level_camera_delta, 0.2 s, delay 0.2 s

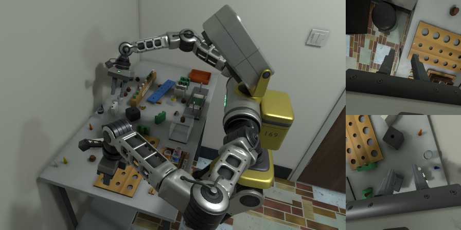R -217 676 949, -17 90 -40, -92 0 39, 37. L -159 662 477, -20 98 4, 22 0 98, 37. Base. Camera 833, 4 64 77, 100 -6 0

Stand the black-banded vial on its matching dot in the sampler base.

R451541512489553509500 L500500500500500500500 B500500500
